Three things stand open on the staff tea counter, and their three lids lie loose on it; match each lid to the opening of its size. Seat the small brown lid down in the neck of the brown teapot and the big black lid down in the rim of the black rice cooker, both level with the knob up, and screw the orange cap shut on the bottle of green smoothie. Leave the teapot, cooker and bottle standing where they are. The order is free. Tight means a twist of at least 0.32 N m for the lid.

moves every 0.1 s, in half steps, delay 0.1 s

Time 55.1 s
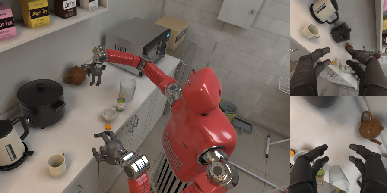C540 R455714523480596522457471586055t519465647i518536647m482536647r482464647e528689554 L483691391437542566502416555044t518530647i518470647m482470647r482530647e548740330

R558516414496446480500
R558528414496446480500e495502498
R557540417494446481500
R553552423493444483500
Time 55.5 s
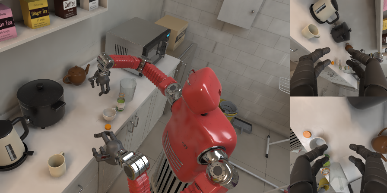C540 R466718507486598516427479565055t519465647i518536647m482536647r482464647e527689554 L483691391437542566502416555044t518530647i518470647m482470647r482530647e548740330

R547564429493446483500
R544570437494446485500
R540576443492446486500
R536576449491450488500
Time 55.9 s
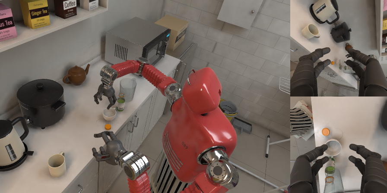C540 R478733490494600507404492526055t519465647i518536647m482536647r482464647e526694552 L483691391437542566502416555044t518530647i518470647m482470647r482530647e548740330

R532568455492456490500
R522546470493468494500
R512526482494482496500
R506510493497492499500
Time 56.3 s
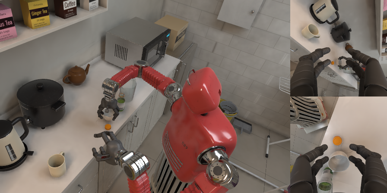C540 R483746482499600502400499500055t519465647i518536647m482536647r482464647e525698551 L483691391437542566502416555044t518530647i518470647m482470647r482530647e548740330

R504504499499496498500
R502500499
hold
hold
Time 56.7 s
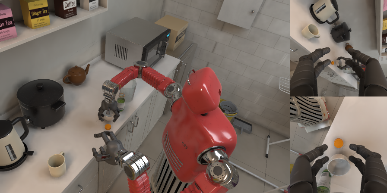C540 R484748481501600500400501495055t519465647i518536647m482536647r482464647e525699551 L483691391437542566502416555044t518530647i518470647m482470647r482530647e548740330

R503508501t500502500i500498500m500498500r500502500
R503522501t500505500i500495500m500495500r500505500
R500544500m500495500
R500562500t500502500i500498500m500498500r500502500
